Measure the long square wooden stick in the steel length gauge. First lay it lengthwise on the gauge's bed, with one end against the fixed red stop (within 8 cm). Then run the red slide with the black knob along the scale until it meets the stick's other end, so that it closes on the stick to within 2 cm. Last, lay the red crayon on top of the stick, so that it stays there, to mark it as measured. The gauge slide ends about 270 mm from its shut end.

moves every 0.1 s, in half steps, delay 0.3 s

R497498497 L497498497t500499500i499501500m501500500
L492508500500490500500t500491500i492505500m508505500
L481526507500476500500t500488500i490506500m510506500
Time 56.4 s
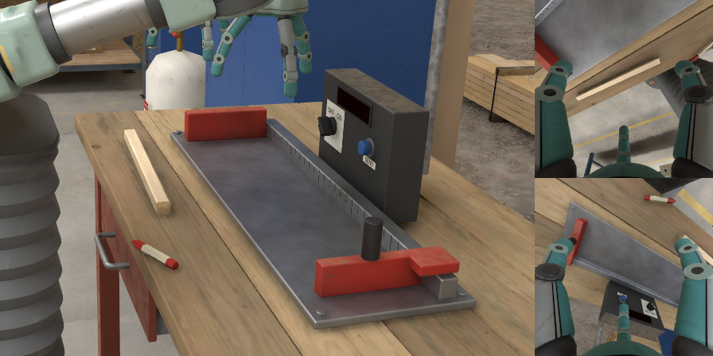C521 R506585573500600500467500594142t500418647i571541647m429541647e491539505 L472592651500600500533500406142t500582647i571459647m429459647e410549679

L469548516500458500500t500489500i490505500m510506500
L456568523500442500500t500492500i490505500m509505500
L449580527500432500500t500494500i490505500m510506500
L446586530500428500500t500495500i491506500m510505500
L446588530500426500500t500495500i491506500m509505500
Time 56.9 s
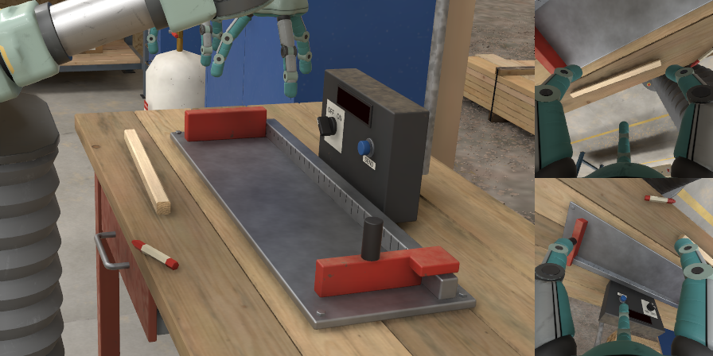C521 R506585573500600500467500594142t500418647i571541647m429541647e491539505 L469598653500600500547500412119t500568647i558466647m442466647e406554682

R499498496 L444588529500424500500t500493500i490506500m510506500
L444588529500424500500t500492500i496502500m504502500
L444588529500422500500t500491500i496502500m504502500
L444588529500424500500t500492500i497502500m503502500
L446590530500424500500t500501500i495503500m504503500
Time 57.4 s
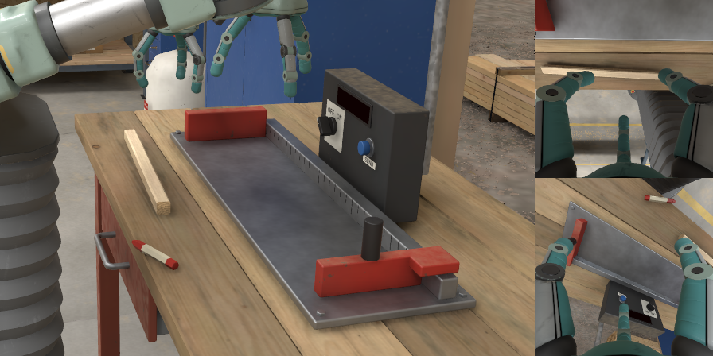C521 R506585573500600500467500594142t500418647i571541647m429541647e491539505 L459615659500600500582500443091t500558647i544474647m456474647e396566687

L447592529500424500500t500491499i482510497m518510497
L451594527500424500500t500496500i500500499m501500500
L459592520501426501500t500487498i491505498m510506498
L469586514501432501500t500501500i508495501m492496501
L479574510503442500500
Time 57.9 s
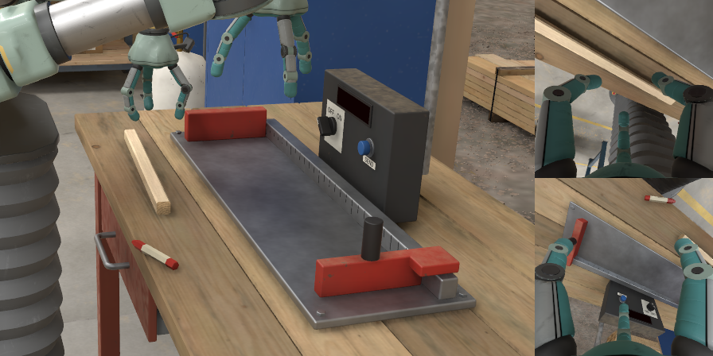C521 R506585573500600500467500594142t500418647i571541647m429541647e491539505 L450632665500600499599500488067t500547647i533481646m467480646e384576690

L487562504501454499500
L494542500501468499500
L496524499
L499510499
hold
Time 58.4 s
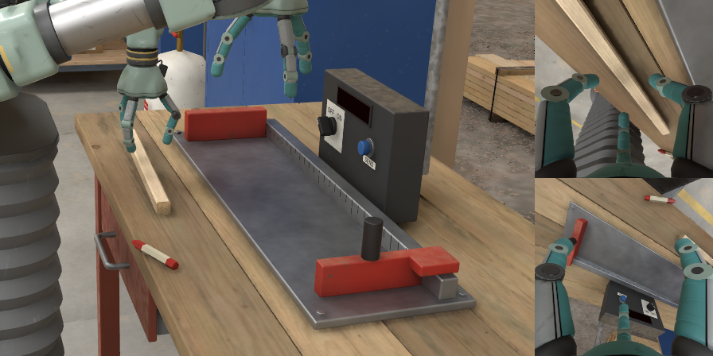C521 R506585573500600500467500594142t500418647i571541647m429541647e491539505 L446646667500600500597500524079t500548647i541476647m459477647e379583690

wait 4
L499496496
L497494494
hold
L497494494
hold
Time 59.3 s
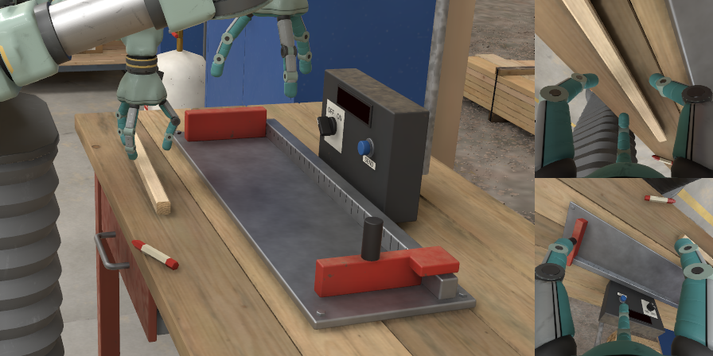C521 R506585573500600500467500594142t500418647i571541647m429541647e491539505 L446648667500600500596500528079t500548647i541476647m459476647e379583690

hold
L497516497t500496500i496502500m504502500
L499536499t500488500i490506500m511506500
L499552499t500488500i490506500
L499554499t500488500i490506500m511506500
L497548497t500488500i490506500m511506500
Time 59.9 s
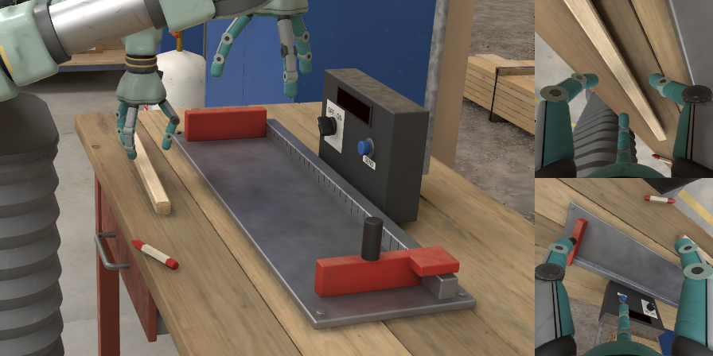C521 R506585573500600500467500594142t500418647i571541647m429541647e491539505 L446648667500600500596500528075t500546647i539477647m461477647e379584690

L497536497t500488500i489506500m511506500
L497522497t500489500i489506500m510506500
Lt500496499i495503498m505503498
Lt500489495i487508493m514509492
Lt500479489i478515485m524516484
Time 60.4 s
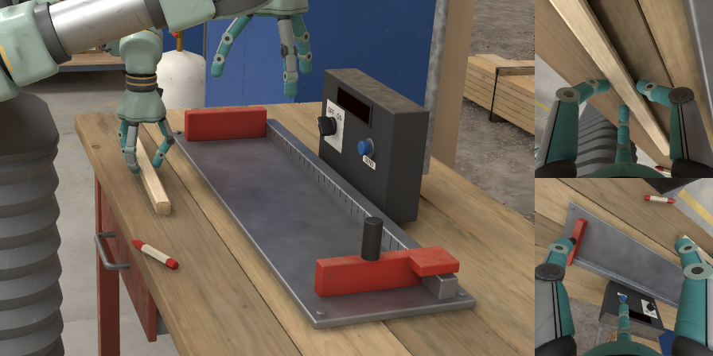C521 R506585573500600500467500594142t500418647i571541647m429541647e491539505 L446657667500600500596500528036t500526647i523486647m478487647e379588689

Lt500474485i474518481m527518480
Lt500475486i479516484m521517483
Lt500472485i483517486m517518485
Li484517487m516518486
hold
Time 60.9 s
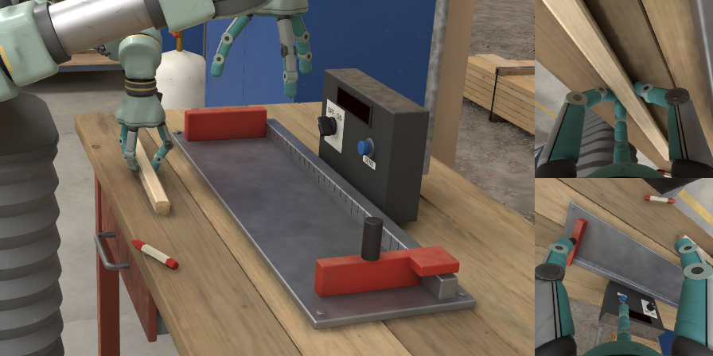C521 R506585573500600500467500594142t500418647i571541647m429541647e491539505 L445659667500600500596500528017t500524646i507489640m495489640e379588689

hold
R510506487501500499500t500504500i497498500m503498500 L500480497
R523516478503500497500t500512500i490494500m510494500 L501460496
R539528465504500496500i490494500m510494500 L510430490
R549536458506500494500t500509499i491495499m509495499 L524412479500498500500
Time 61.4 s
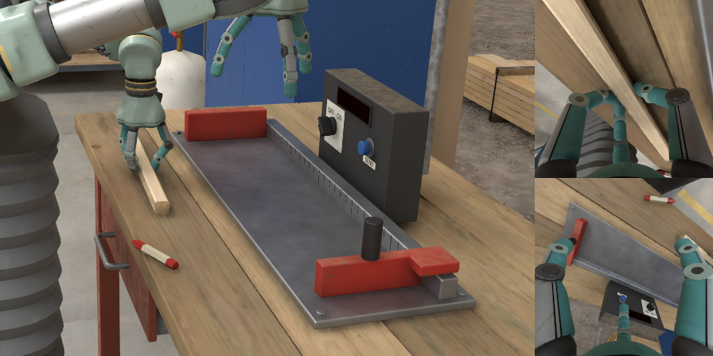C521 R506585573500600500467500594142t500418647i571541647m429541647e491539505 L445659667500600500596500528017t500523646i506489641m495489641e379588689

R560542450506500494500t500506500i491495500m509495500 L555416456
R567548446507500493500t500505500i490495500m510495500 L582434432500496500500
R573552443507500493500t500506500i490494500m510494500 L608462416500496500500
R576554441509500492500t500507500i490494500m510494500 L622480410500494500500
R576556441509500492500t500508500i490494500m510494500 L633494425500494500500
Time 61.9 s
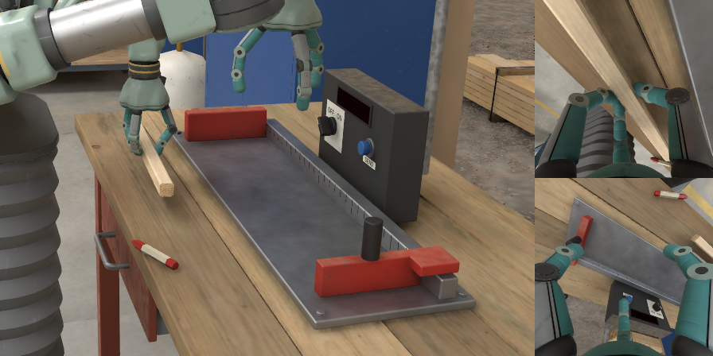C521 R514591568502600502467498594114t500434647i555532647m445532647e493544498 L450647664500600500596500529017t500523646i506489641m495489641e386584689

R577556439509500492500t500508500i490494500m510494500 L640498446500494500500
R575556439507500490500t500508500i496498500m504498500 L636502477
R573556440507500490500t500508500i496497500m504497500 L630504502
R569558445506500492500t500509500 L616508522
R563558450507500493500t500501500i495497499m505497499 L600514534
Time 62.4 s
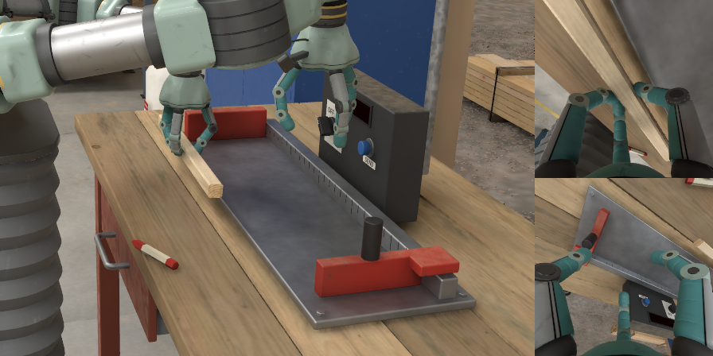C521 R528602558507599508467495594083t500445647i540523647m460523647e495552488 L473644651500600500595500532017t500523646i506489641m495489641e412586680

R553560457507500493500t500510498i484491496m516491496 L578522541
R543558464t500502500i497499500m503499500 L556532543
R530556474506500494500t500513498i489494498m511494498 L532536539t500473486i484518485m517518484
R520552481t500500501i508505502m492505502 L514538534
R509546489503500494500 L501532527
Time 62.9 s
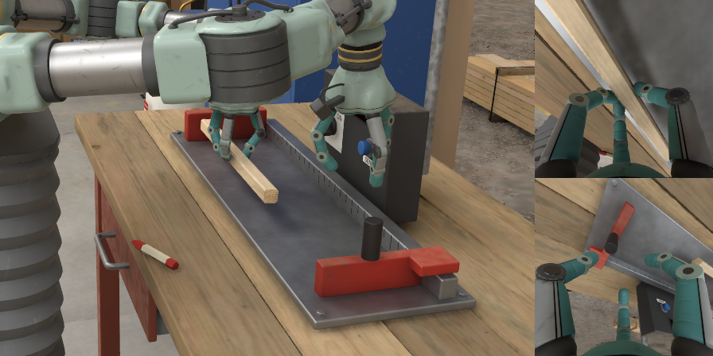C521 R541613548512599512467492594059t500457646i530517645m470517645e495561481 L493647655499600500595501532017t500523646i506489641m495489641e425586671

R503538494t500495501 L494524520
R499524496 L494514511
R499514499501500499500
hold
hold
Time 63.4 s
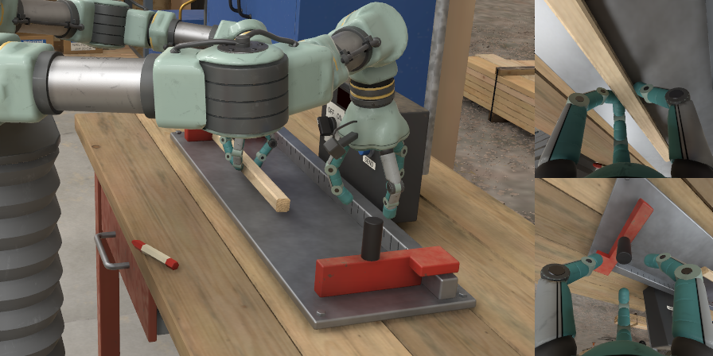C521 R545622546514598514466491594068t500457647i536521647m464521647e495567479 L496654661500600500595500532017t500524646i506489641m495489641e426589670

hold
hold
R496496499
hold
L497496500
L496496501
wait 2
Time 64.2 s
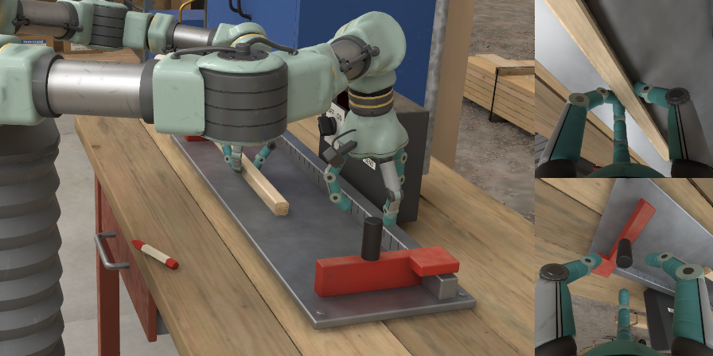C521 R545623546515598515466491594070t500457647i537521647m463521647e495567479 L496655661500600500595500532017t500524646i506489641m495489641e426589670

hold
L497496497
hold
Lt500477489i486515488m515515487
Lt500486495i491511494m509512493
Lt500509505i513499507m485498508
Lt500538506i547480511m458480512
Lt500552501i554472508m445472507
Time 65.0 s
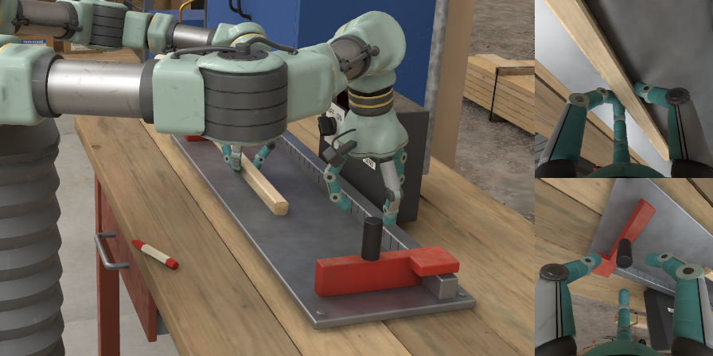C521 R545623546515598515466491594070t500457647i537521647m463521647e495567479 L496655662500600500595500532017t500524646i506489641m495489641e425589670

Lt500542496i548475498m451476498
Lt500522494i528485493m469486494
Lt500510497i514494495m483493495
Lt500504499m493497498
Lt500502499
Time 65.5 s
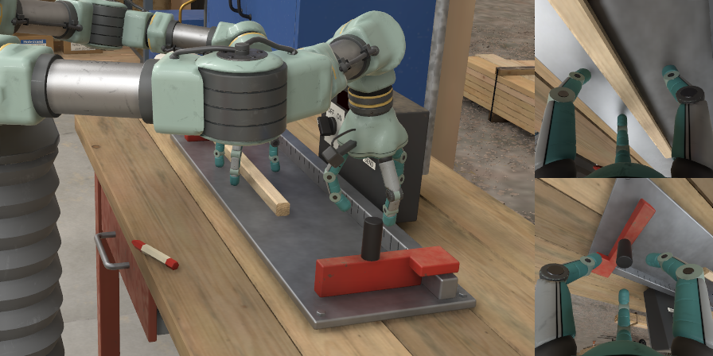C521 R545623545515598515466491594070t500457647i537521647m463521647e495567479 L496655662500600500595500532129t500576649i562463650m440464650e425589670

Lt500502500
R499500499t500504500i496498500m504498500 L497494500t500495500i496502500m504502500
R499514499t500512500i489494500m511494500 L497474500t500487500i490506500m511506500
R499532499t500512500i489494500m511494500 L496446499i490506500
R497546500t500512500i489493500m511493500 L492410494t500491499i491505499m508505499
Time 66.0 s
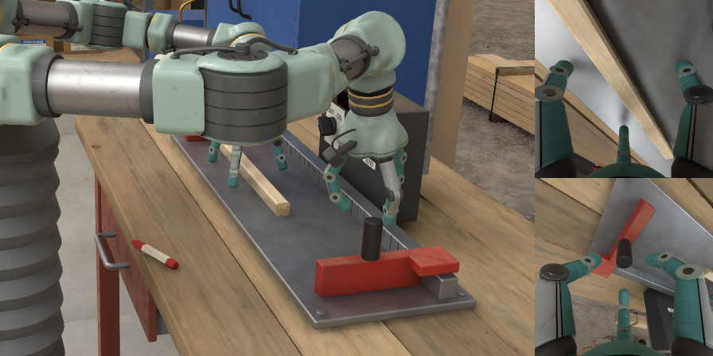C521 R545623545515598515466491594070t500457647i537521647m463521647e495567479 L496655662500600500595500532142t500583647i570459647m429459647e425589670

R496552499t500512500i489493500m511493500 L480388488500498500500t500494499i491505499m509505499
R496548499t500512500i489494500m511494500 L450394471500492500500t500495500i490506500m509505500
R496540499t500508497i490494496m510494496 L416416450500484500500t500494500i490506500m510506500
R496526499t500503499i497498499m503498499 L387448434500476500500t500493500i495503500m504503500e436496543
Rt500507498i491495496m509495496 L370470426500472500500t500492500i496502500m504502500e429514541
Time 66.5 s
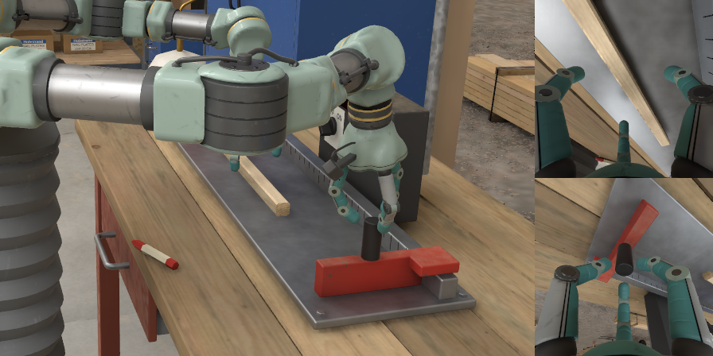C521 R545630546515598514466491594033t500476647i521512647m479512647e495572479 L495643661500600500594500533113t500566646i555468646m445468647e424581673

Rt500516493i480488489m520489489 L363486421499468501500t500492500m503502500
R499504499t500525487i471483480m531483479 L359494420499468501500t500497501i490506500m510506500
Rt500525485i470482478m533482476 L360496418499466501500t500501500i499501500m502501500
Rt500524486i471482479m531482477 L361498420499468501500t500498500
Rt500523487i471483480m530483478 L368498424499468501500
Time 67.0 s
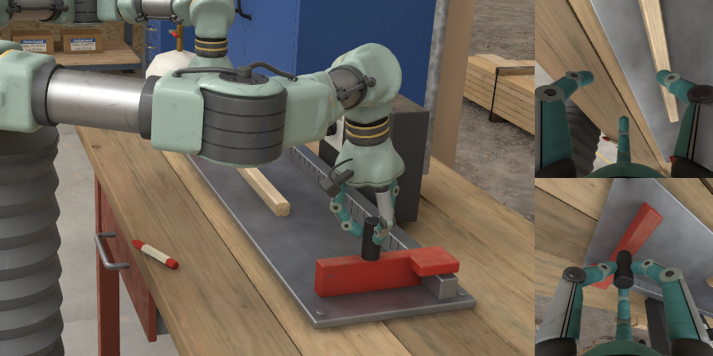C521 R545634545515598515466491594022t500481646i516510646m483510646e495574479 L475634649501600500588499547093t500555647i546473646m453473647e410582681

Ri472483480 L381498431499472501500
L398498440499476501500
L416498450499480501500
L443498466
hold
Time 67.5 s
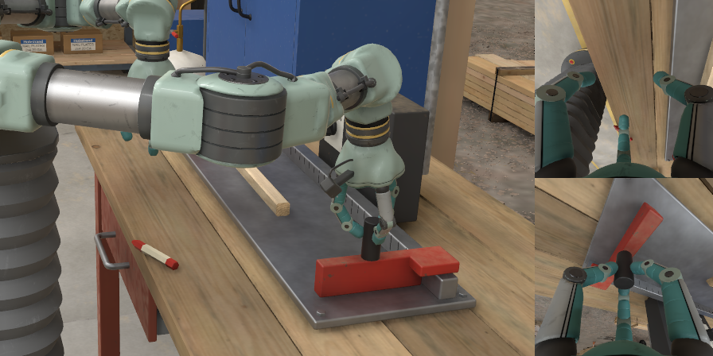C521 R545634545515598515466491594021t500482645i516510645m483510646e495574479 L451634635501600500577499563089t500553647i545474646m454474647e401586684

hold
hold
hold
hold
hold
